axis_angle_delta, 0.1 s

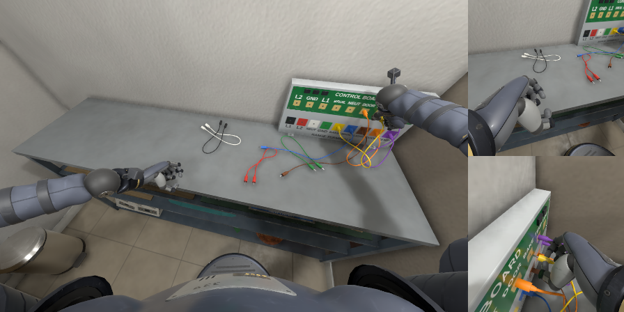R 624 -626 172, 49 -14 -86, -28 -96 0, 2, tips 18 34 107, 19 56 108, 6 46 62, -10 44 55, -22 42 50. L 411 182 90, -10 -57 -82, -98 18 0, 13, tips 17 -27 107, 17 -67 107, 7 -44 74, -10 -40 66, -22 -39 60. Base. Head -2 52. Camera 125 -3 596, 62 -2 -79, -3 -100 0

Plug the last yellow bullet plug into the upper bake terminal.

right position: 0.4 -0.1 0.0; gripper: 0.1; thumb: 0.2 1.5 -0.8; index: 0.3 -1.5 -0.9; middle: 0.0 0.0 0.0; ring: 0.0 0.0 0.0; little: 0.0 0.0 0.0
left position: 0.0 0.0 0.0; gripper: 1.3; thumb: 0.0 0.0 0.0; index: 0.1 0.0 0.0; middle: 0.0 0.0 0.0; ring: 0.0 0.0 0.0; little: 0.0 0.0 -0.1
base: 0.0 0.0 0.0
